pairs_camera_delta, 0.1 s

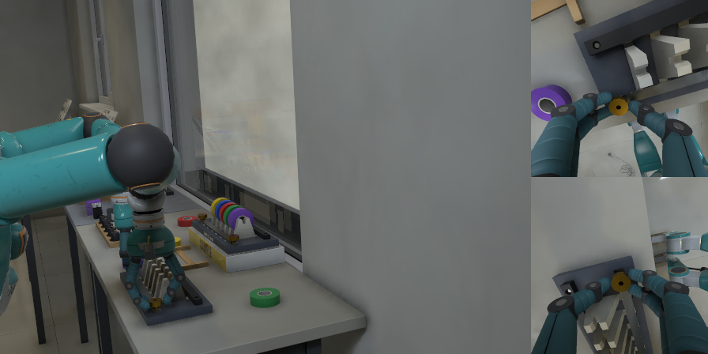R -211 236 1222, 6 98 18, -98 9 -17, 22, tips 0 -20 145, 12 20 146, -12 19 146. L -308 198 1446, 5 98 19, 1 19 -98, 23, tips 0 21 145, 12 -19 146, -12 -19 147. Base. Camera 487, -6 -98 -18

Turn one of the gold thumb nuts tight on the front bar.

R: rotation rx=-1.4 ry=-24.5 rz=-4.6 grip=-4 thumb thumb_x=+0 thumb_y=+2 thumb_z=+0 index index_x=+0 index_y=-2 index_z=+0 middle middle_x=+0 middle_y=-1 middle_z=+0 | L: position x=+0 y=+0 z=+1 rotation rx=-1.3 ry=-24.4 rz=-5.1 grip=-5 thumb thumb_x=+0 thumb_y=-3 thumb_z=+1 index index_x=+0 index_y=+2 index_z=+1 middle middle_x=+0 middle_y=+2 middle_z=+0 | base forward=+0 left=+0 turn_left=+0.0
